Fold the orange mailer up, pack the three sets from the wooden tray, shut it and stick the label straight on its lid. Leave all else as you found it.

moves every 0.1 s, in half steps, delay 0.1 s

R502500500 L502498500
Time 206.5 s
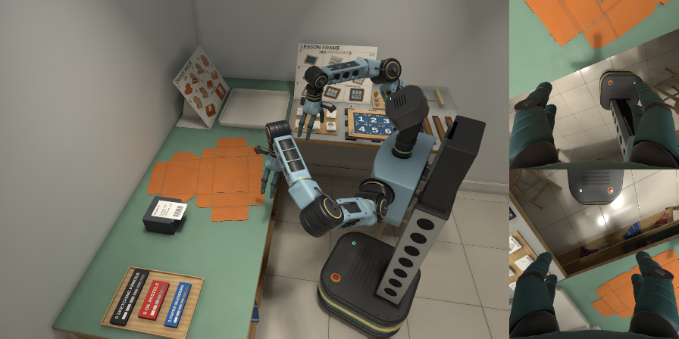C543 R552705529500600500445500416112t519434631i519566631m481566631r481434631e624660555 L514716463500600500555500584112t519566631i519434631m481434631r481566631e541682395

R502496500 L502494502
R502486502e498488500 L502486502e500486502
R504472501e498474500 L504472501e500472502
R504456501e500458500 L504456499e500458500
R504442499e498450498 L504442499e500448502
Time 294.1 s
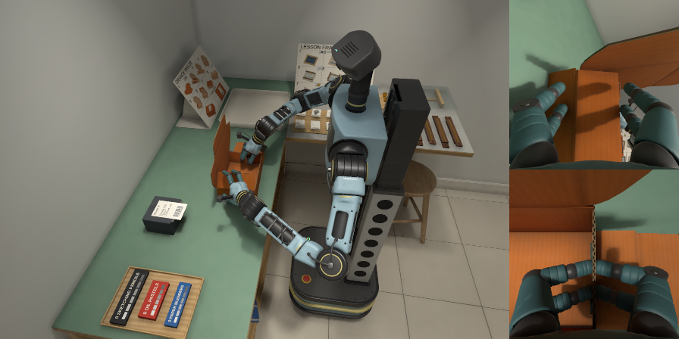C543 R480753535451587506513500599000t519494607i519506606m481506606r481494607e551715593 L469731476456532584505408538080t519548631i519452631m481451632r481548631e552720381

Lm500505499
hold
hold
L502500498510500499500m500503500
L501502494520500497500m500504500
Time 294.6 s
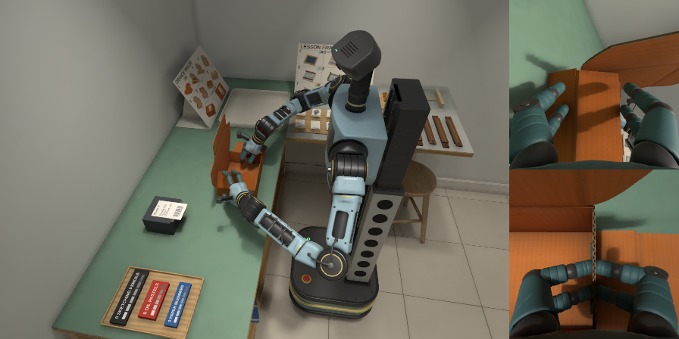C543 R480753535451587506513500599000t519494607i519506606m481506606r481494607e551715593 L469732475456531584505407537080t519548631i519452631m481453631r481548631e552720381

L499506492524500497500t500495500i500507500m500510500r500492500
L497510494522500497500t500488500i500517500m500519500r500482500
L496512501516500498500t500478498i500531496m500533496r500468496
L497512506t500477497i500533493m500533488r500467493
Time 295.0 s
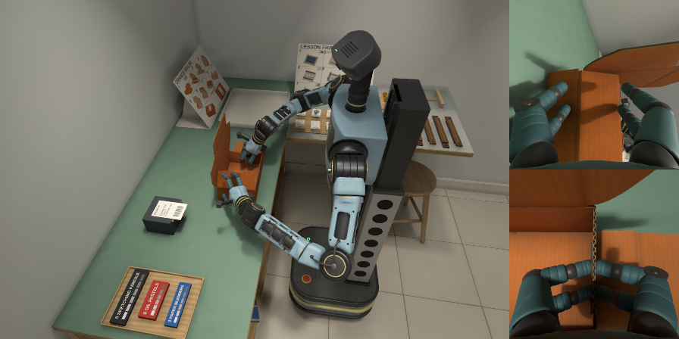C543 R480753535451587506513500599000t519494607i519506606m481506606r481494607e551715593 L469732474457523587504404528068t519543631i519459632m481458631r481541631e555723383

L495510511502500500500t500482496i500527492m500528486r500474492
L497510510498500500500t500493497i500511496m500512490r500490495
L498510512492500501500t500495496i500507496m500507493r500492494
L498512514486500502500t500514492i500475494m500471498r500528492
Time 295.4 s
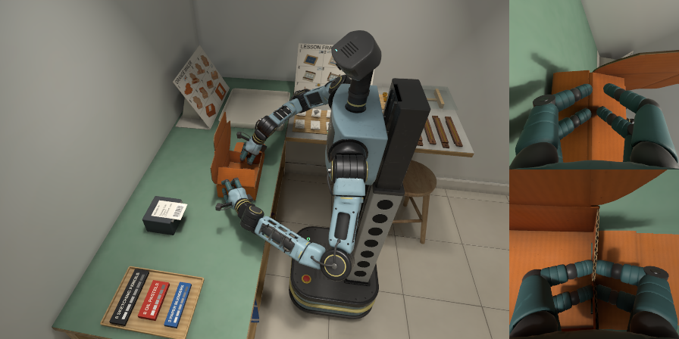C543 R480753535451587506513500599000t519494606i519506606m481506607r481494606e551715593 L468734474457521588503403524012t519519627i519491625m481489620r481511625e556725385

L500508516478498503500t500514493m500465498r500532491
L500504518468498504500t500511491i500481492m500470494r500524489
R503508504 L502502516462498505500t500507498i500488497m500483498r500509498
R502506502 L502500514459498508500t500505500m500496501r500503501
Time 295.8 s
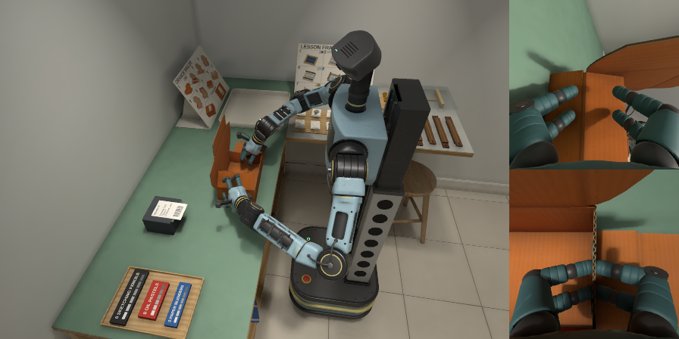C543 R480753535451587506513500599000t519494606i519506606m481506607r481494607e551715593 L468735477456529585505406534045t519531619i519470619m481465617r481534617e552722383

R502504502 L504498514457496508500m500496502r500504503
R504502501 L502498514455494510500m500498501r500503502
L502498514455494510500
R504500501 L502500514455494510500i500500499m500501500
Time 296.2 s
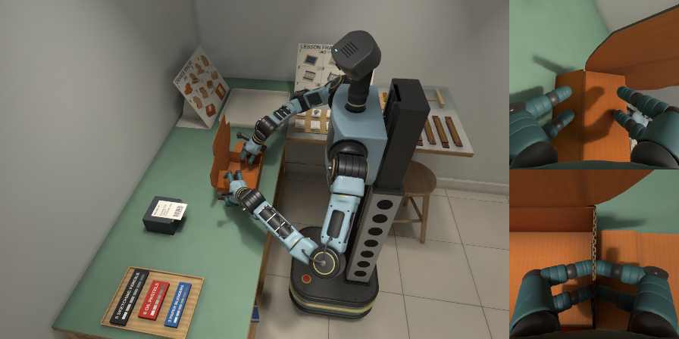C543 R480752535451587507513500599000t519494607i519506606m481506607r481494607e551715593 L468736479454545576508416554056t519536619i519464618m481464618r481536618e547720383

R504498501 L502502514455494508500m500501500
L502502512455496508500m500501500
R502498502 L502502512457496508500m500499500
L503502510461498507500m500499500
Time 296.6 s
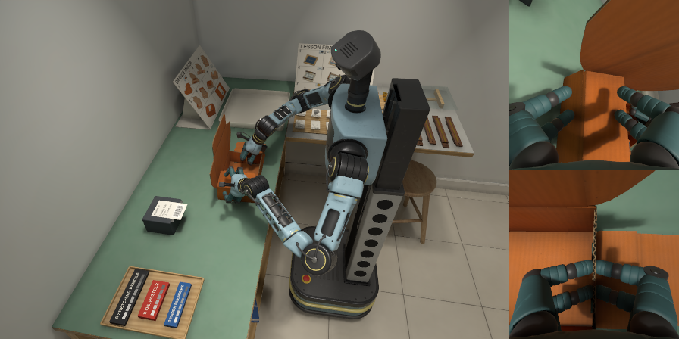C543 R481752535451587507513500599000t519494607i519506606m481506607r481494607e551715593 L468737480449560562510433573055t519536619i519465618m481465618r481537619e542722388

L503502508473498506500i500499501
R502498500 Lr500499500
hold
hold
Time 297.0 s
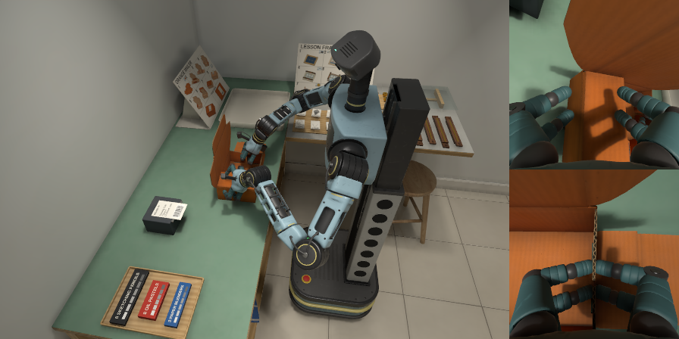C543 R481752535451587507513500599000t519494607i519506607m481506607r481494607e551715593 L468737481446568550511447584056t519536619i519464618m481464618r481537619e537724392

L502500500498500500500
hold
hold
L501504504494502503500t500499500i500501500m500501500r500498500
L499508510491502505500
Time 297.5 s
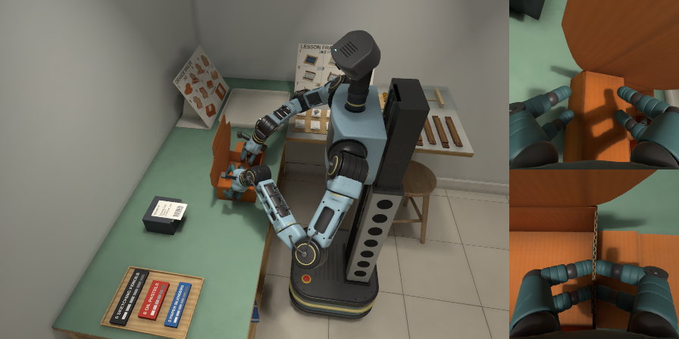C543 R481752535451587507513500599000t519494607i519506607m481506607r481494607e551715593 L468737481446568549511448584056t519536619i519464619m481464618r481536618e537724393

L500510512485502508500t500497499i500505499m500505499r500494499
L500510512483500508500t500495498i500508498m500508498r500492498e484502516
L501510508481498509500t500500499i500500499m500500499r500500499
L501512506479498509500t500501500i500498500m500499500r500501500
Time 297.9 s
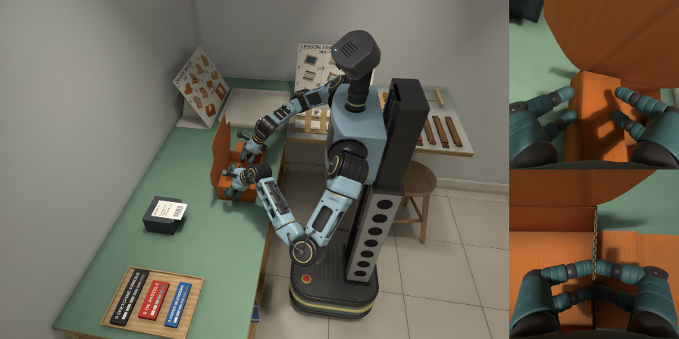C543 R481752535451587507513500599000t519494607i519506607m481506607r481494607e551715593 L468739483444570545514455588047t519532617i519469617m481469617r481532617e535724395

L503514506479498507500t500501500i500497500m500497500r500502500
L503514506477500507500i500499500m500500499r500500499
L503516504476500505500t500499499i500500499m500500499
L501518504476500505500t500501500r500499500
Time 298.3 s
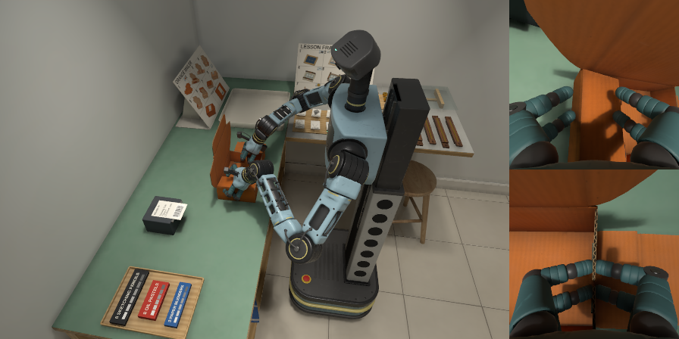C543 R481752535451587507513500599000t519494607i519506607m481506607r481494607e551714593 L468741484441572536515466593051t519534617i519466618m481467617r481533617e533725398

L500522502478500503500t500498499i500504499m500504499r500496499
L498524500480500503500t500497499i500506499m500506499r500494499
L498524498480500503500t500496498i500506498m500506498r500494498
L497524496480500503500t500497498m500505498r500495498
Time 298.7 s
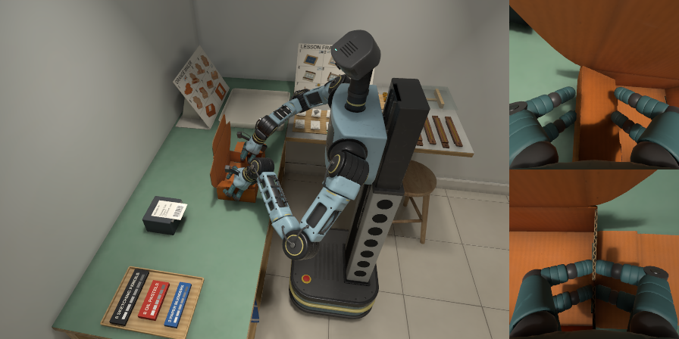C543 R481752535451587507513500599000t519494607i519506607m481506607r481494607e551714593 L467744484439575528516477596045t519531616i519470616m481470616r481530616e531725401

L498522498480500503500t500497499i500503498m500505498r500495498
L496520499478500503500t500496499i500504498m500505498r500495498
L497518496476500503500t500496498i500505497m500506497r500495497
L497514494475500506500t500496497i500505497m500506497r500495497
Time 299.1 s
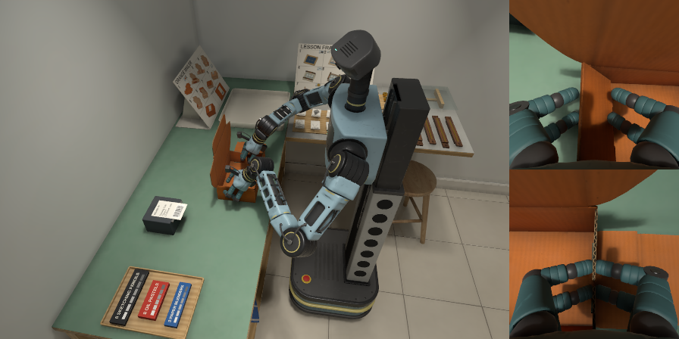C543 R481752535451587507513500599000t519494607i519506607m481506607r481494607e551714593 L467748483438576519516488598036t519527614i519475614m481474614r481525613e529726404

L497510494476498505500t500496497i500505497m500506496r500495497e480496519
L499508496476498505500t500496496i500506495m500507495r500494496
L499506494480500503500t500494494i500507493m500508493r500493494
L501506494482500502500t500491494i500511492m500511493r500489493
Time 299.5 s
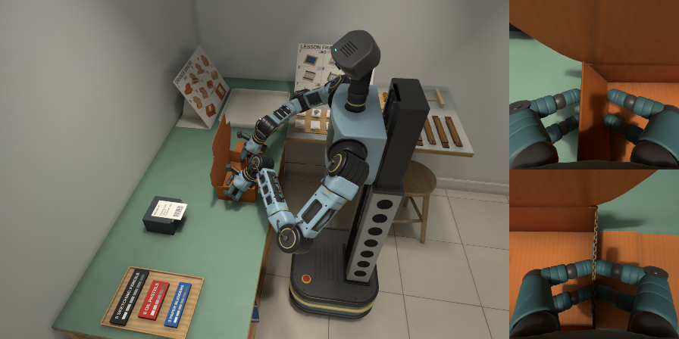C543 R481752535451587507513500599000t519494607i519506607m481506607r481494607e551715593 L466750482436576508515502599026t519522610i519479610m481480609r481520609e526726407

L501506494484500502500m500510494
L501506496486500502500i500510495r500489495
L499506496t500497498i500509495m500508496r500489494
Li500509494m500508495r500488493
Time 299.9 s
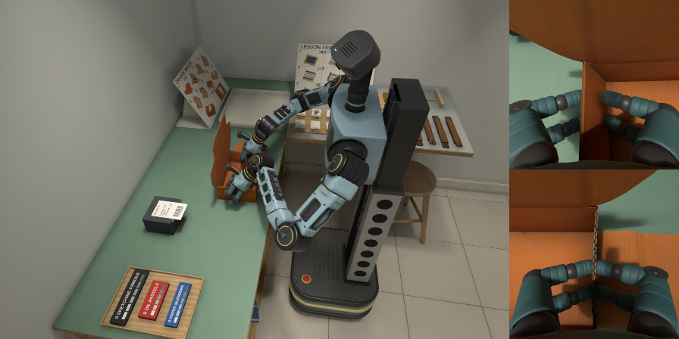C543 R481752535451587506513500599000t519494607i519506607m481506607r481494607e551715593 L466751481436576502515510598016t519515606i519483608m481484607r481519608e525725409

L500502498504500501500t500498498i500509494
L502500498514500500500t500498498i500509494m500507495r500487493
L501500496522500497500t500498498i500510494m500507495r500487493
L501498494528500496500m500508495r500487492
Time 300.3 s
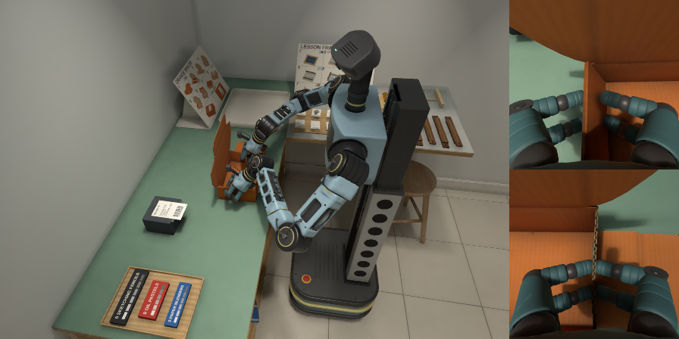C543 R481752535451587506513500599000t519494607i519506607m481506607r481494607e551715593 L466751481436576505515506599012t519513606i519485606m481486606r481519608e526725408

L501498494530502496500t500498498m500508495r500487492
L501496494530502498500t500497497i500508495r500486491
L501496494530500498500m500508495e521492463
L501496496528500498500
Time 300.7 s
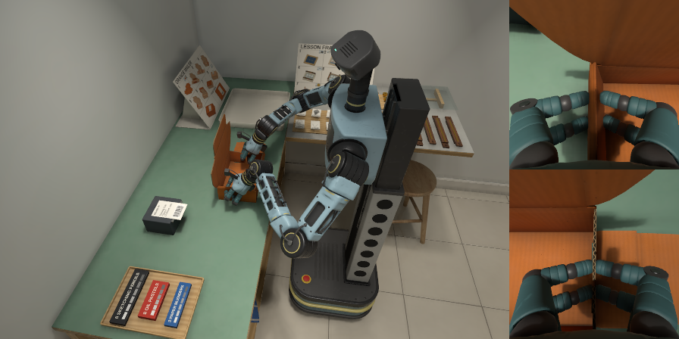C543 R481752535451587506513500599000t519494607i519506607m481506607r481494607e551715593 L466751480438576518516490598008t519513606i519489604m481487605r481517608e529726403

L501496496520500497500t500496496m500509495r500486490
L502498498512500498500i500505496m500509494
Rt500511490i500484484m500485488 Lt500494495m500510494r500486489
L500498500i500505496r500485488
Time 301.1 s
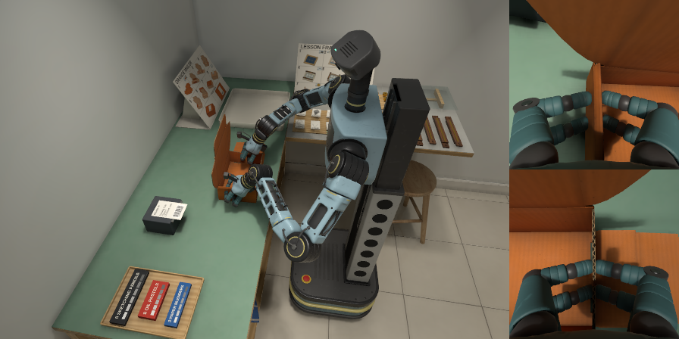C543 R481752535451587506513500599000t519494607i519506607m481506607r481493607e551714593 L466751480439575525516480597007t518514606i519491604m481487604r481516608e532725399

Lt500494494m500511493
Lt500493494i500506496
Lt500495496i500505497m500509495r500488491
L502500500490498501500t500498498i500501499m500503498r500496497
L502502500480498503500t500501500i500499500m500499500r500501500
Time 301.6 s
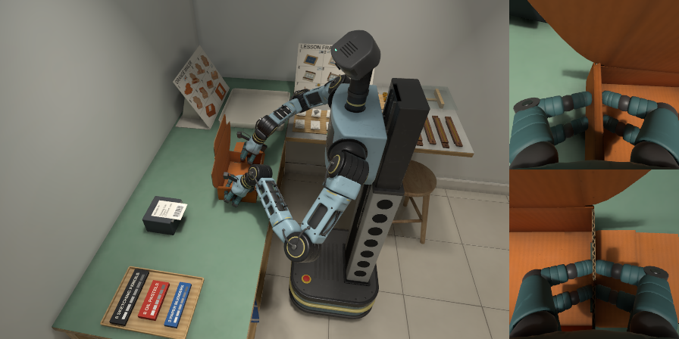C543 R481752535451587507513500599000t519494607i519506607m481506607r481493607e551714593 L465751480439575525516480597006t518514606i519491604m481487604r481516608e532724398

L502502500472500504500t500503500i500497500m500497500r500502500
L502504500470500504500m500498500
L502504500471500506500t500501500
L502504500473500506500i500501499
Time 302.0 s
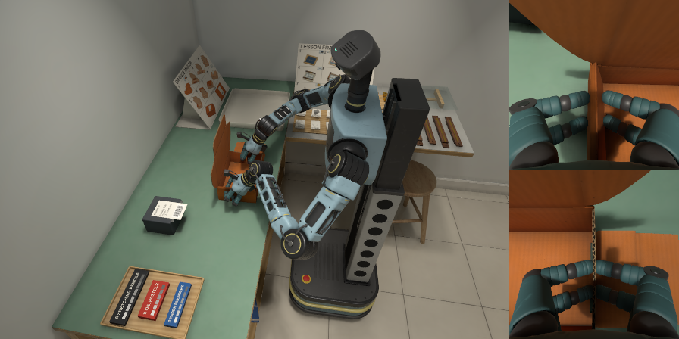C543 R481752535451587507513500599000t519494607i519506607m481506607r481493607e551715593 L465751480438577516516492598013t518516607i519487605m481485604r481519608e529725402

Lm500501500
L502504500488500502500
Li500503498r500499499
Lt500497503i500497504m500501505r500501501
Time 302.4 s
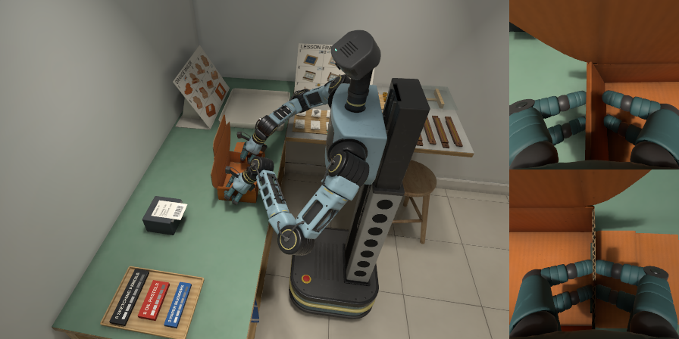C543 R481752535451587507513500599000t519494607i519506607m481506607r481493607e551715593 L465751479436576507516504599014t518517607i519486605m481485604r481519608e527725406

Lt500497502
Lt500497501i500497503m500502503r500501501
L500500500t500495500m500499501
hold
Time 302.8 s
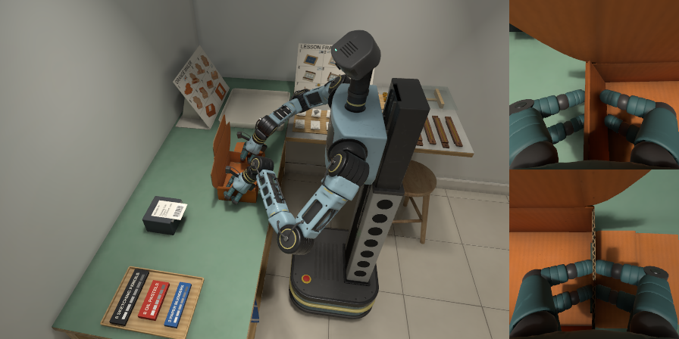C543 R481752535451587507513500599000t519494607i519506607m481506607r481493607e551715593 L466751480436577506515505599014t518514609i519483609m481486609r481521609e527725406

Lt500501500m500501500
Lt500497497i500508496m500509495r500492496
Lt500492493i500515490m500516488r500484490
Lt500489490i500519485m500519484r500480485
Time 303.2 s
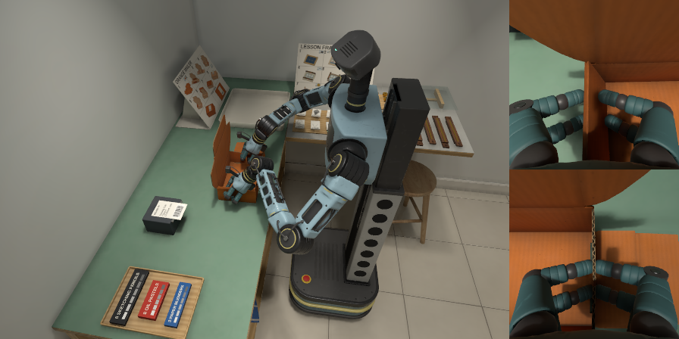C543 R481752535451587507513500599000t519494607i519506607m481506607r481493607e551715593 L465751480436577506516505599012t518512608i519484608m481486609r481521608e527725406

L502498500506500499500i500516488m500517486r500483487
L504498499512500500500t500490492i500514489m500515487r500485488
L502498498516500500500t500491493i500512491m500514489r500487490
L501496496518500500500t500494496i500508495m500510493r500491494
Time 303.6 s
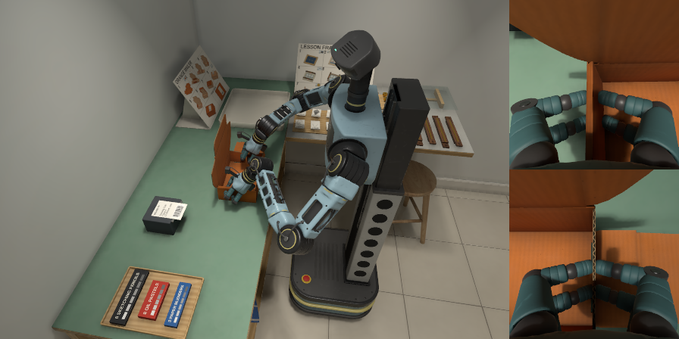C543 R481752535451587506513500599000t519494607i519506607m481506607r481493607e551714593 L465751480436577507515503599006t518510607i519488606m481489607r481516607e527725406

L501498494518502500500t500492495i500509494m500512491r500489492
L501498494518500500500t500491493i500511492m500514489r500488490
L499498494520500499500t500489491i500512491m500516487r500486488e513494474
L499496496520500499500
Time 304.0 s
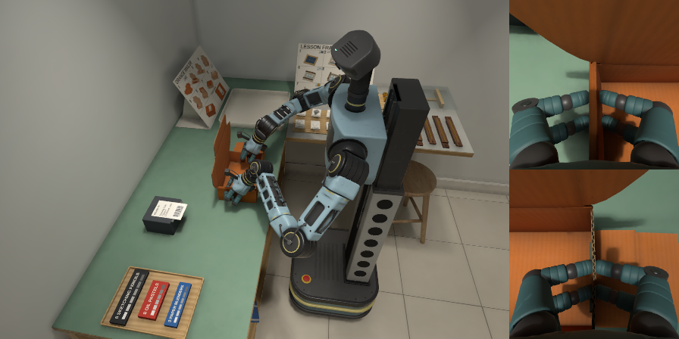C543 R481752535451587506513500599000t519494607i519506607m481506607r481493607e551714593 L465751479437577514516495599006t518511608i519489606m481489607r481515607e529725403

L499496496i500510492r500487489
Li500510493m500515488
hold
hold
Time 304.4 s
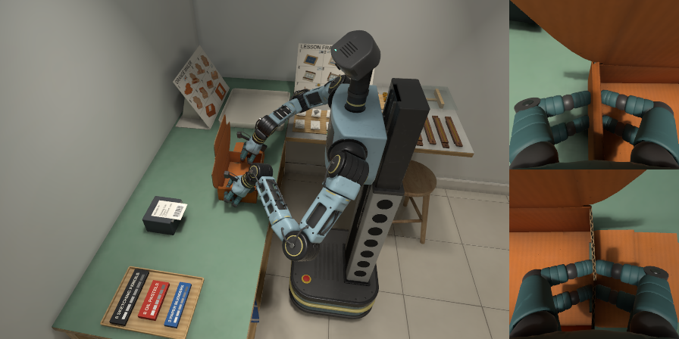C543 R481752535451587507513500599000t519494607i519506607m481506607r481493607e551715593 L466751479438576520517488598005t518512608i519491605m481489607r481515607e531725399

L500496500490496501500t500489491i500507495m500513490r500489490
L500496500476496501500t500492494i500503499m500510494r500493494
L500494500464496503500t500494495i500500501m500507496r500496496
L502496500460496503500t500495496i500499501m500505498r500498497
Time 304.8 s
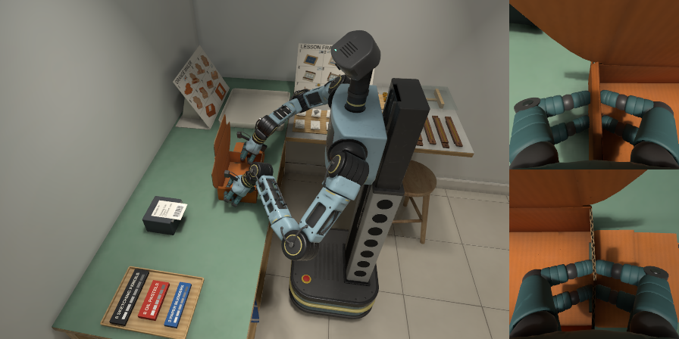C543 R481752535451587507513500599000t519494607i519506607m481506607r481493607e551715593 L465751479437576516517493598005t518512608i519490606m481489606r481515607e529725401

L502500500470498504500t500496498i500499501m500503499r500498498
L502506500482498502500t500497499i500499501m500502499r500498499
Lt500499500i500498501m500500499r500501500
Li500499500r500500499
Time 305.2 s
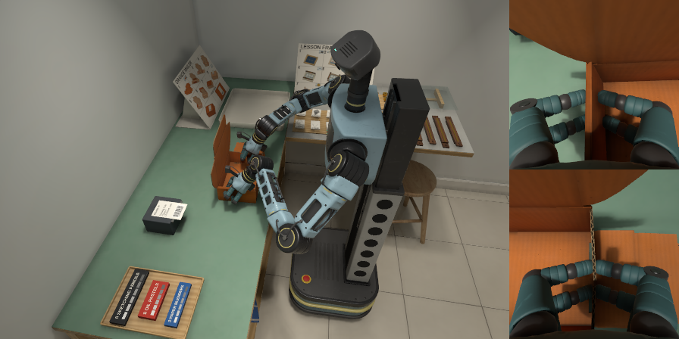C543 R481752535451587506513500599000t519494607i519506607m481506607r481493607e551715593 L465751478436577502515510598008t518510607i519486608m481489608r481517607e526725407

Lm500501499r500499500
Lt500499499i500501499
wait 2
L502504500
L502510500
L502516500r500500501
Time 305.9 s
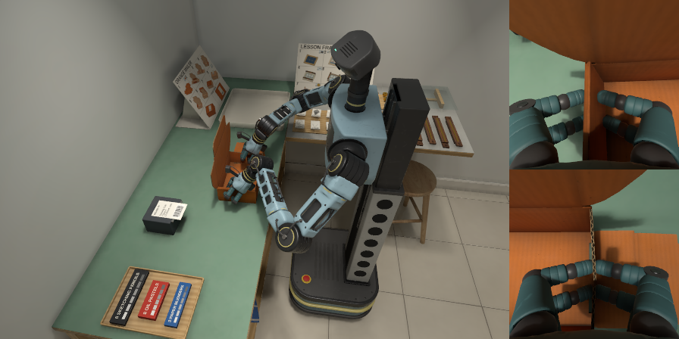C543 R481752535451587507513500599000t519494607i519506607m481506607r481493607e551715593 L465751479436577501515511598009t518511607i519485608m481488608r481518607e526725407

L502518500
L502520498t500500501
L500522498r500499500
L500522498
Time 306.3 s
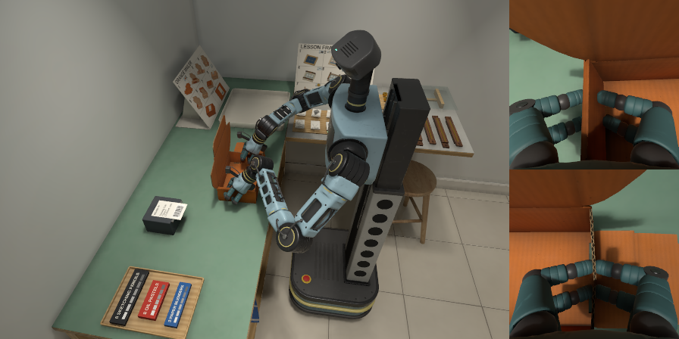C543 R481752535451587507513500599000t519494607i519506607m481506607r481493607e551715593 L466752479436577501515511598009t518510607i519485608m481488608r481519608e526725408

L500522498
L500522498
L500522498i500502499
L497522496
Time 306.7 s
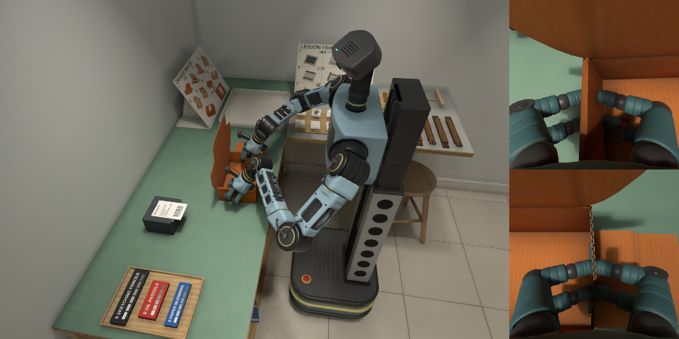C543 R481752535451587507513500599000t519494607i519506607m481506607r481493607e551715593 L466753479438579500515512598010t519511608i519484608m481487608r481518608e526726409

L497524496
hold
hold
hold
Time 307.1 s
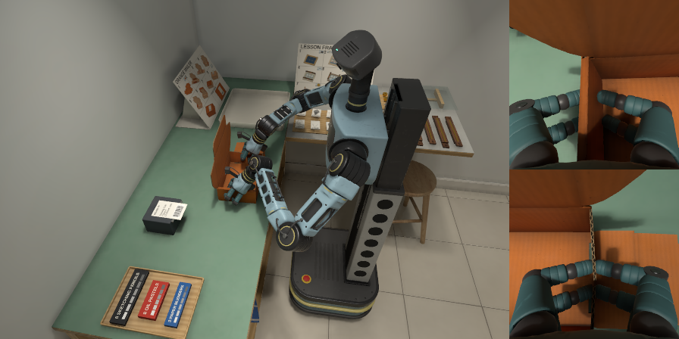C543 R481752535451587507513500599000t519494607i519506607m481506607r481493607e551715593 L466754479439579500515512598010t519511608i519484608m481487608r481518608e526726409

hold
hold
L498522498
L498514498513502508500i500501500m500501500
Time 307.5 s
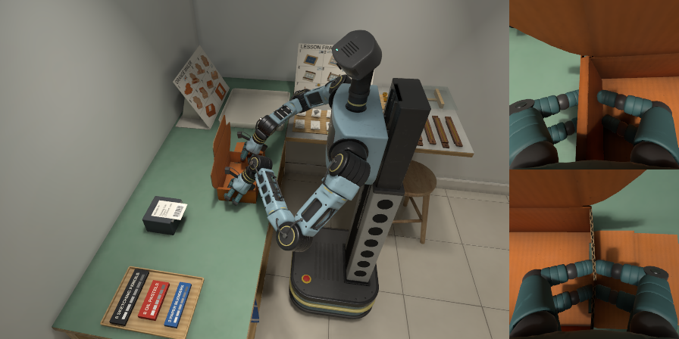C543 R481752535451587507513500599000t519494607i519506607m481506607r481493607e551715593 L466754479439579499514512598010t519511608i519484608m481487608r481518608e526726409

L500496498537502503500i500501500m500501500
Rt500510491r500515486 L500484498545502502500t500502500i500498500m500498500r500502500
L499486496529502504500t500503500i500498500r500503500
L499490496505504507500
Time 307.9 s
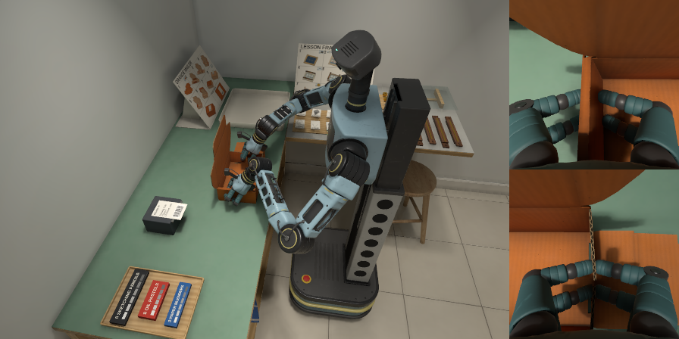C543 R481752535451587506513500599000t519494607i519506607m481506607r481493607e551715593 L466753479440580508514501599013t519512609i519482609m481484610r481518608e528726406

L502496500487504508500i500499499
L502500502483502506500i500505500m500501499r500501501
L502500502486502504500
Lt500500501
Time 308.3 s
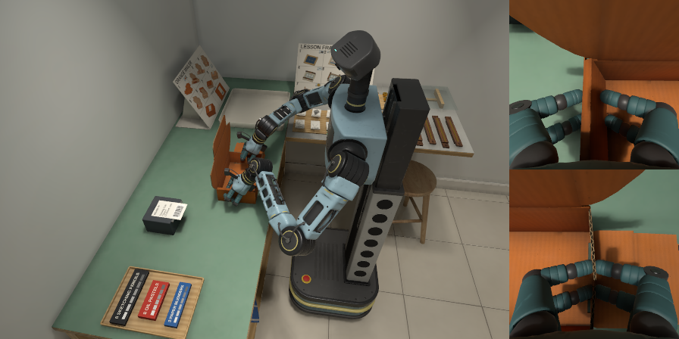C543 R481752535451587507513500599000t519494607i519506607m481506607r481493607e551715593 L466752479438578507514502599016t518514608i519482609m481483609r481521608e528726406

Lt500496498i500505496m500507496r500493497
Lt500491494i500512490m500514490r500485491
L502500500500500502500t500488490i500518484m500518485r500480485
L502500500504500501500t500491493i500516486m500515488r500486490
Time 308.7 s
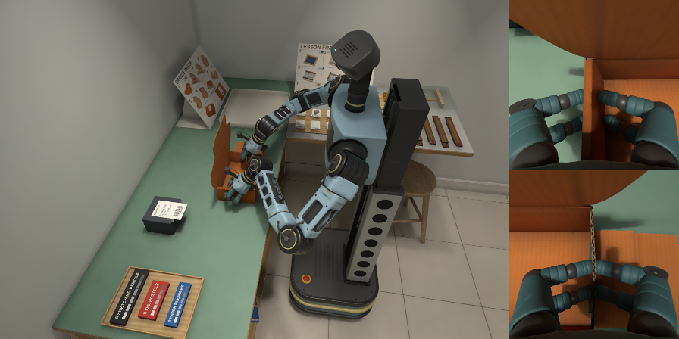C543 R481752535451587507513500599000t519494607i519506607m481506607r481493607e551715593 L466752479438578505515506599008t518511607i519486608m481487607r481516607e527726407

L502500500508500501500t500491495i500516488m500515489r500492498e504496485
L502500500514502500500i500515488
L502498500518502502500m500515488r500493498
L502498498518502502500t500491493m500516486
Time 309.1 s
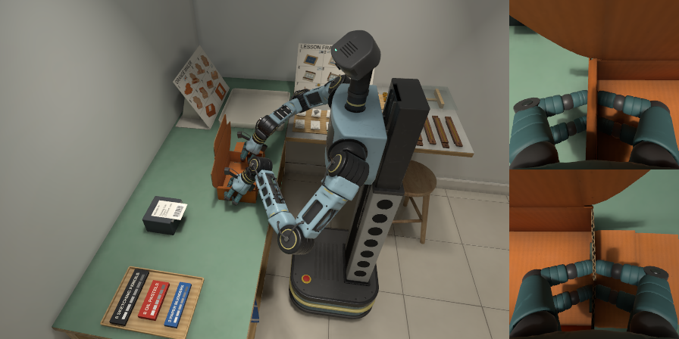C543 R481752535451587507513500599000t519494607i519506606m481506607r481493607e551715593 L466752479439579506514503599002t519508606i519490607m481490607r481509604e527726406

L502498498520500501500
L501498496520500501500
L499498496520498499500
L499498496518498500500
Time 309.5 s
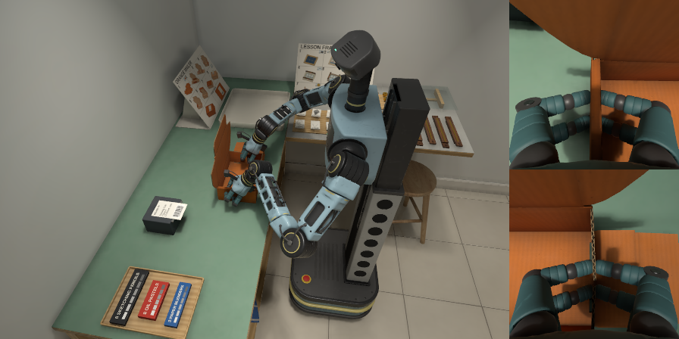C543 R481752535451587506513500599000t519494607i519506606m481506607r481493607e551715593 L466752479439578514515494599002t519510607i519491607m481490607r481509605e529725402

L500498498t500489491i500512489
hold
hold
hold
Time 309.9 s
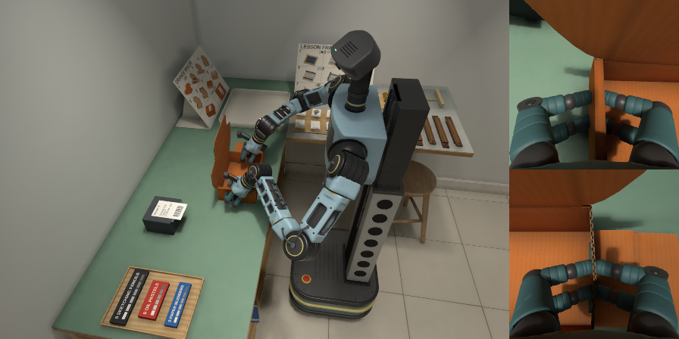C543 R481752535451587506513500599000t519494607i519506606m481506607r481493607e551714593 L466752479440578520516488598002t519511608i519492606m481490607r481510605e531725400

L500496500490498503500i500510492m500514488r500495498
L500492498476498505500t500491494i500506495m500511492r500500501
L500490498465498507500t500493496i500503497m500508494r500503503
L500488498461498509500t500494497i500502498m500506496r500504504
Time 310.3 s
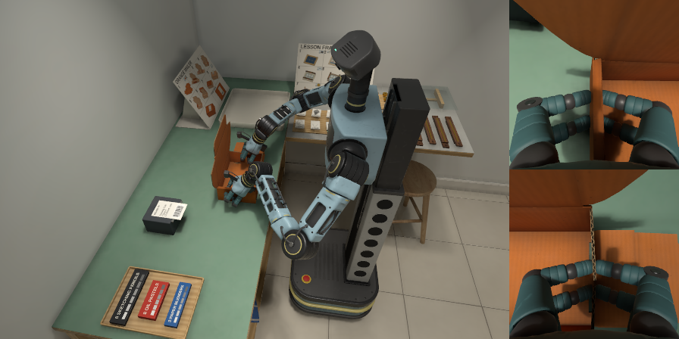C543 R481752535451587507513500599000t519494607i519506606m481506607r481493607e551714593 L466752478439578514516495599003t519510608i519491607m481491606r481511606e530725402

L502496500471498506500t500495497i500501498m500504497r500504503e474496530
L502504500482498504500t500496498i500501499m500502498
Lt500497498i500501499m500501499
Lr500498497
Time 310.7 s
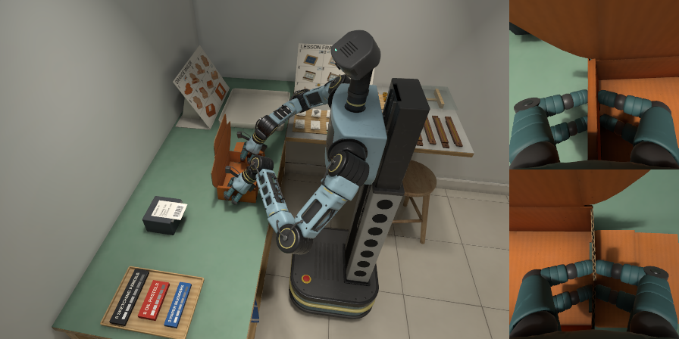C543 R481752535451587506513500599000t519494607i519506606m481506607r481493607e551714593 L466751478436577502516511598005t519510608i519489608m481491606r481515609e526725406

Lt500498499i500501499m500500499
Lr500499498
Lm500500499r500501500
Lm500501500
Li500501499m500501500
Lm500500501
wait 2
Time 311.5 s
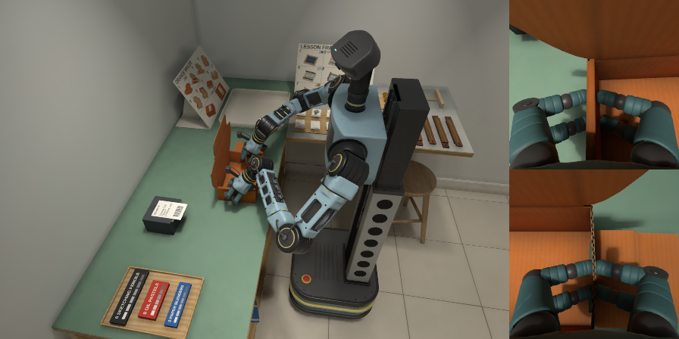C543 R481752535451587507513500599000t519494607i519506606m481506607r481493607e551714593 L466752478436577501516511598006t519510608i519488609m481490607r481515608e526725407

hold
L502502500
Rt500510492 L502508500
L502512500
L502518498
L502520498
